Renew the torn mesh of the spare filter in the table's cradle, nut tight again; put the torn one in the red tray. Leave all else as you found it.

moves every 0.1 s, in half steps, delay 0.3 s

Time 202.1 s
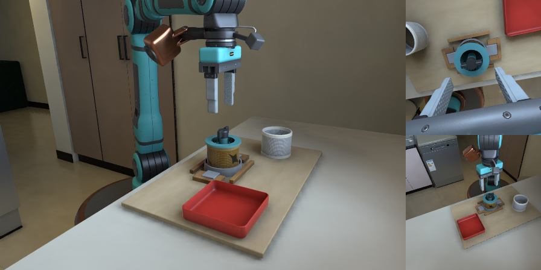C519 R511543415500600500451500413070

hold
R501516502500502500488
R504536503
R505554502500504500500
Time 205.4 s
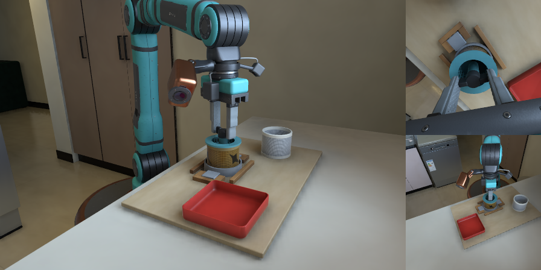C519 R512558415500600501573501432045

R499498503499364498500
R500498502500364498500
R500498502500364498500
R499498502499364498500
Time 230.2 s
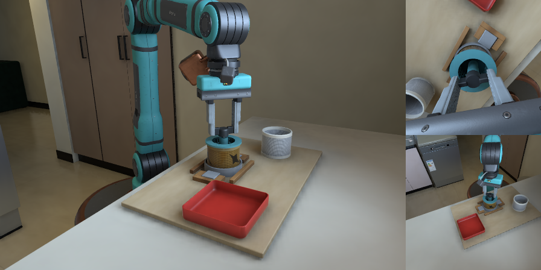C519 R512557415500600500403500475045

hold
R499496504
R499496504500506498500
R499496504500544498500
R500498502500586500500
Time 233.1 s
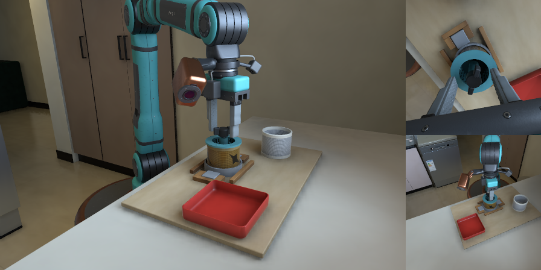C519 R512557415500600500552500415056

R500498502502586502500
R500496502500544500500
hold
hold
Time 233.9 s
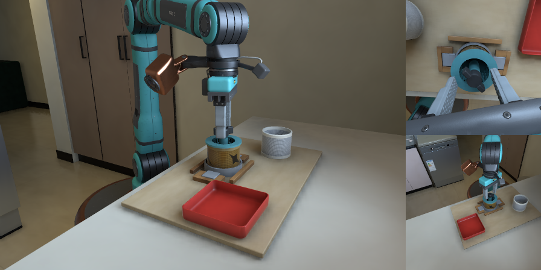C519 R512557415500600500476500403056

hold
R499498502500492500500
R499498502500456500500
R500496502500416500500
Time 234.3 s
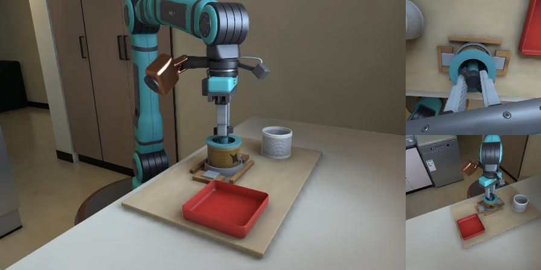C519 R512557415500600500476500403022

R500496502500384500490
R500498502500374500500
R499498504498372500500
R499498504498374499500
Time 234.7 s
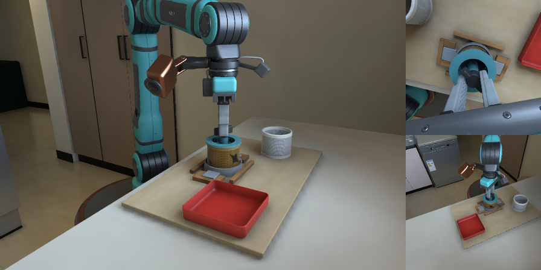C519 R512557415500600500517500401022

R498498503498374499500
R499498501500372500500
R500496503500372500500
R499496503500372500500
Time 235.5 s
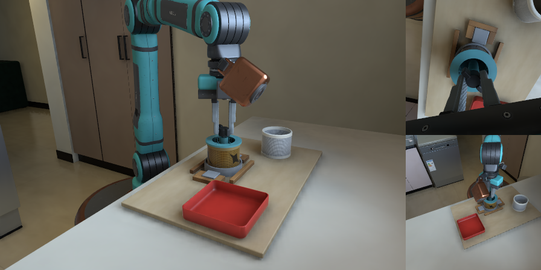C519 R512557415500600500600500505022

R499498502500372500500
R499498501499372499500
R500498503499372498500
R499496503500374500500
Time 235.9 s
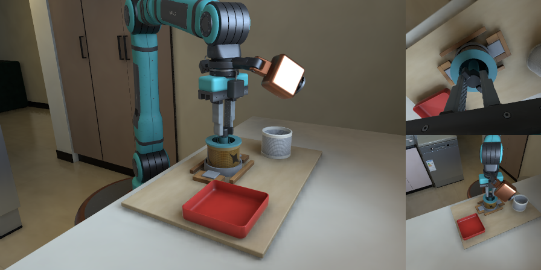C519 R512557415500600500567500574022

R499496502500372500500
R498496502500372500500
R500496502500372500500
R499496502500372500500
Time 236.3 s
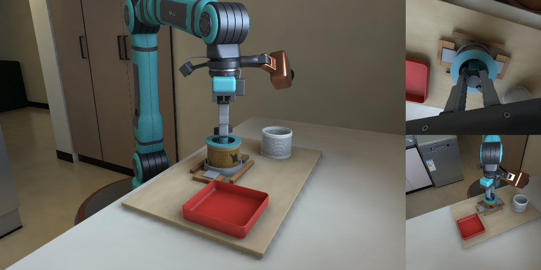C519 R512557415500600500487500599022

R499498502500372500500
R499498501500372500500
R500498503498374501500
R499496503498380501500
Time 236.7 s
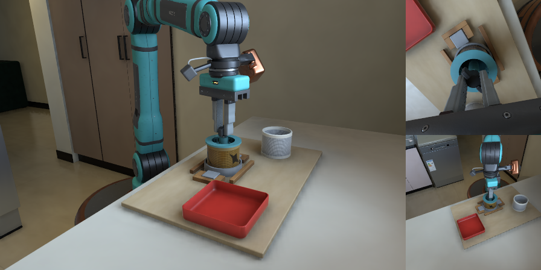C519 R512557415501600500421501561022

R499492502499416502500
R498486502
R500488502500488502500
hold
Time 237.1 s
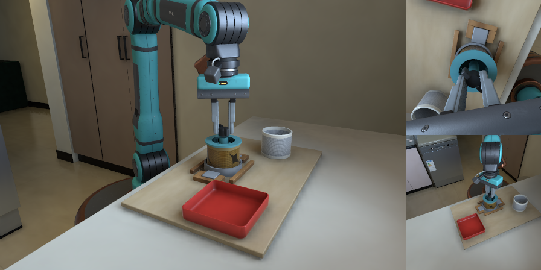C519 R512557415501600500400501500022

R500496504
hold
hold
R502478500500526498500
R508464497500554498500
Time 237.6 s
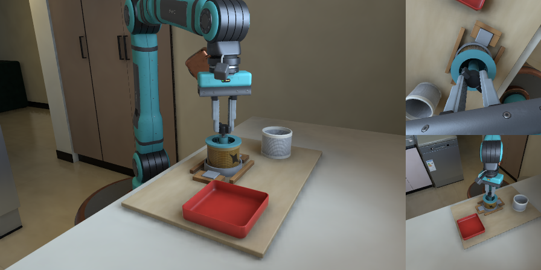C519 R512556415500600500401500489022

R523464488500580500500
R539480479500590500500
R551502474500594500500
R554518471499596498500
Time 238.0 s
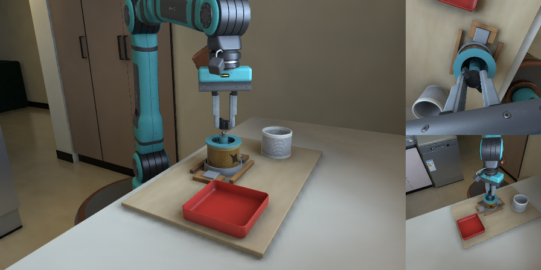C519 R513552415500600500400500509023

R552530473499596498500
R548536475499596498500
R546542477499596499500
R543546479498598499500
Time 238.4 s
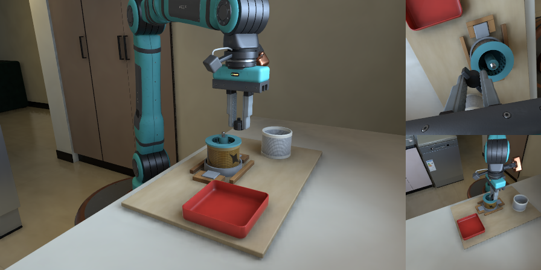C519 R522553410500600500421500561022

R537550480498598499500
R533554483498596499500
R526558488499592498500
R519560494500584498500
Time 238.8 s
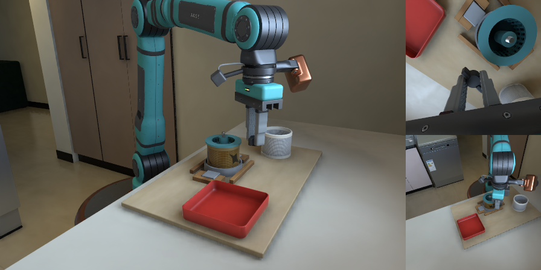C519 R530561405500600500469500595022

R510558497500558498500
R504550499
R501536502498508501500
R499524502
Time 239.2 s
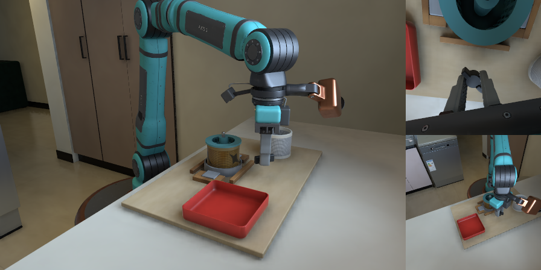C519 R534572403500600501523499597022

R499512503
R499506503
hold
hold
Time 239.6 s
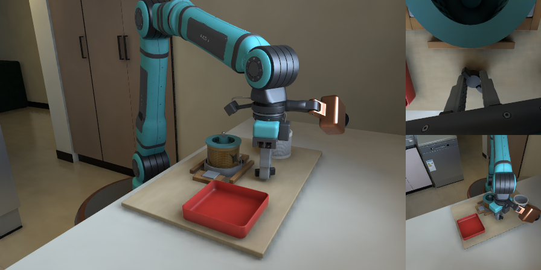C519 R535579403500600500530500595022

R499500503500500500520
hold
hold
hold
R499484503499502498500
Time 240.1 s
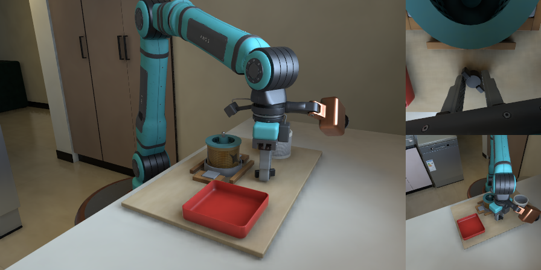C519 R535579403500600500530500595042

R499462503497504497500
R492436509490512488500
R481416519480526475500
R467410529470538463540
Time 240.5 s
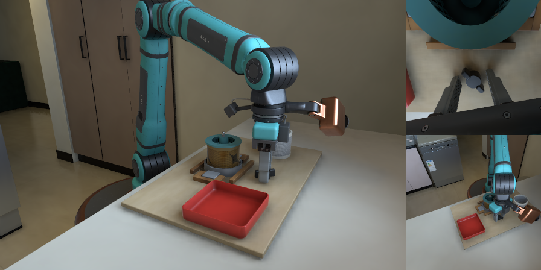C519 R534577403501600500531500595042

R455418538463546456540
R448432540459550453540
R443444544458552452530
R437452547459552452500
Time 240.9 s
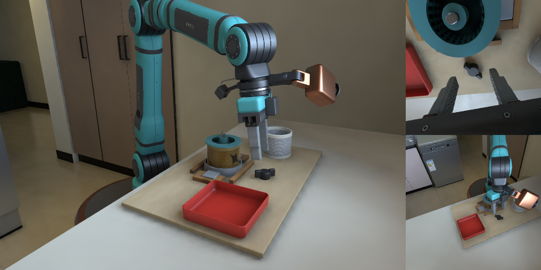C519 R531565406514598486546506589063

R431460550459550454500
R431470550464546457500
R435480550469538464500
R448494541477528475500
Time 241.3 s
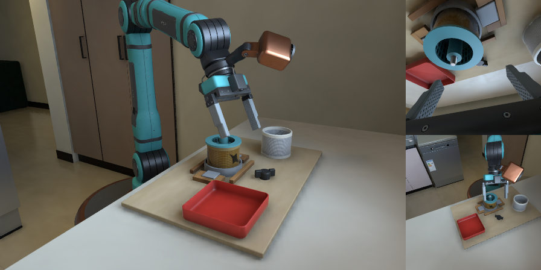C519 R519555414533581452576507565104

R464504528486518485500
R479510516492510492500
hold
R495502504
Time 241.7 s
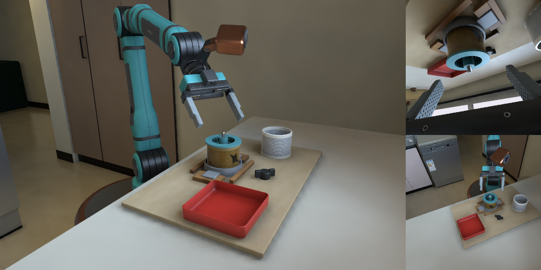C519 R510553421536566434588501548104

hold
hold
hold
hold
R498498499
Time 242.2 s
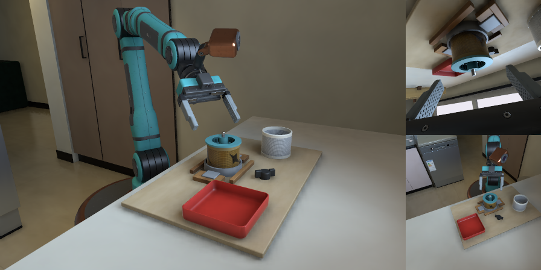C519 R509554422535565433589500546104

hold
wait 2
R504512491
R511526480
R516540468
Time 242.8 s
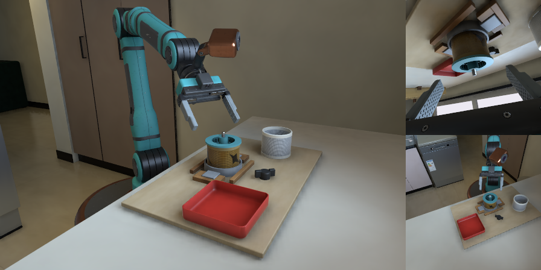C519 R509554422535565433589500547104

R519542465
R516536468
R513530473
R509520481
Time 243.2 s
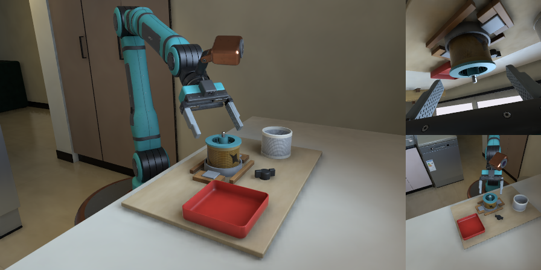C519 R511560417535565433589500547104

R507510488500500500488
R502504493
R501500498
hold
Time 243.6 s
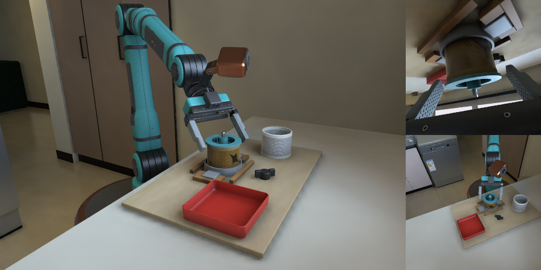C519 R513565413535565433589500547092

hold
hold
R499498502500500500488
hold
hold
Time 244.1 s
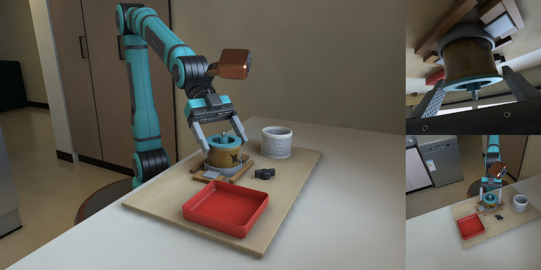C519 R514565412535565433589500547092

hold
hold
R498498501500500500497
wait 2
R499478502
R499456502
R499432502
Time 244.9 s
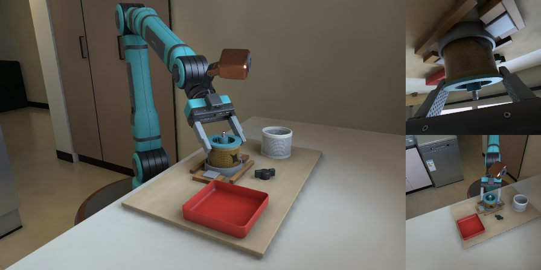C519 R514565412535565433589500547082

R499424502
R498422499
R493428496
R474444480500504500500
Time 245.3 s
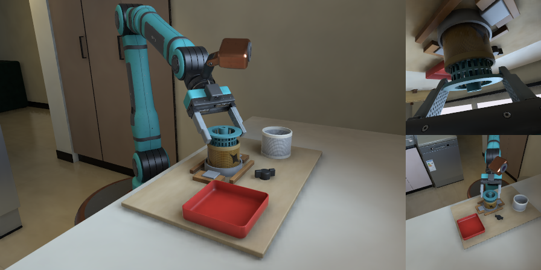C519 R514557413535565433589500546082

R454462463499508498500
R431490443498512499500
R418514429498516501500
R411534424498520501500
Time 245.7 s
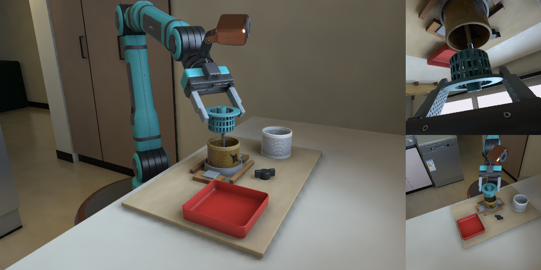C519 R510546410534565432589500545082

R413546424500522500500
R419556432500520500500
R427562439500518500500
R442562454498514501500
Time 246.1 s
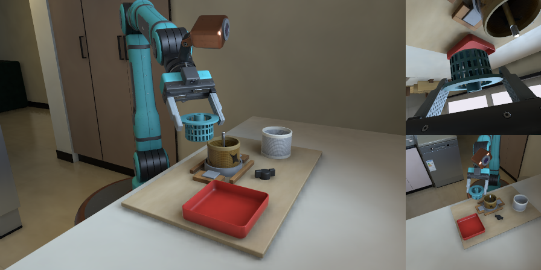C519 R498549398528565429593500537082

R458556467498512501500
R476544483
R487532493
R495516498500502500500
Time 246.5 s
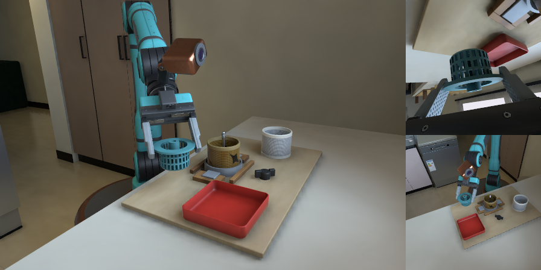C519 R485561387521565427596499527082

hold
R499500503
hold
hold
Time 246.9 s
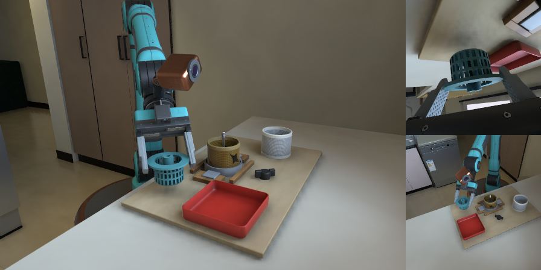C519 R484565386519565426597500525082

hold
hold
R499496503
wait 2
R500508504
R498518505
R498526505
R499526503
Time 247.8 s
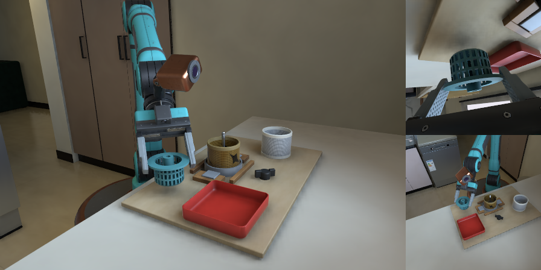C519 R484566386519565426597500525082

R499520503
R498516501
R499510503
hold
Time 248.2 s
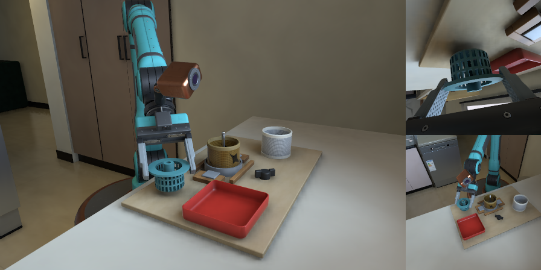C519 R484570386519565426597500525082

R499498503
hold
hold
R499498503500500500522
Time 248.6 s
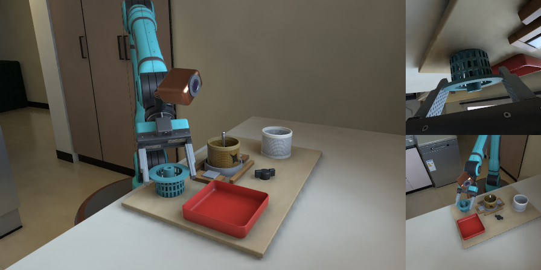C519 R484572386519565426597500525082

hold
hold
hold
R497494504
R497478511
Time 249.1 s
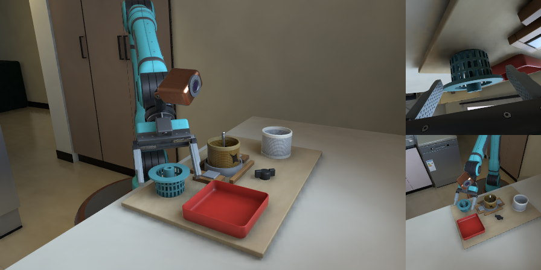C519 R484572386519565426597500525104

R496458523500498500500
R503430539500494500500
R512412555500490500493
R531406574500486500500
R549414590497482499500
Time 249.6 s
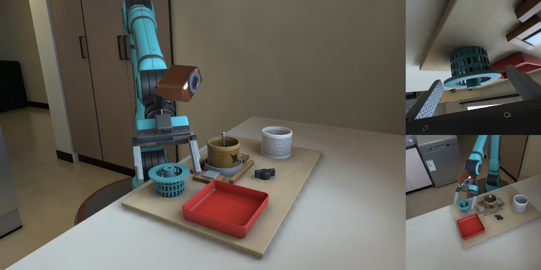C519 R484568388519565426597500525104

R568436600497480499500
R581458604497480499500
R582484598500482500500
R576504586500484500500
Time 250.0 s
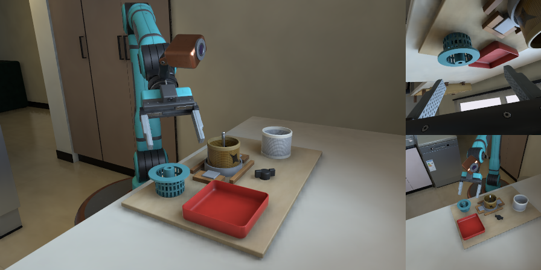C519 R490553401526564428594500534097

R562522567499486498500
R546536548501490497500
R528536529501494497500
R515530514
